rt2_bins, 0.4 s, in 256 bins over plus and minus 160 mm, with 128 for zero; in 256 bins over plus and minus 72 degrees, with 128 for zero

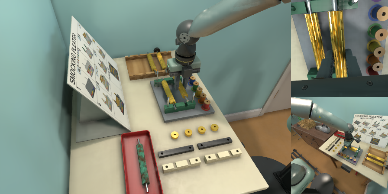R 502 -275 77, 0 0 -100, -100 0 0, 21. Camera 761 275 612, -15 -69 -71, -98 22 -1

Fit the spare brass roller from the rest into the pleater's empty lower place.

0 128 128 112 128 128 128 255
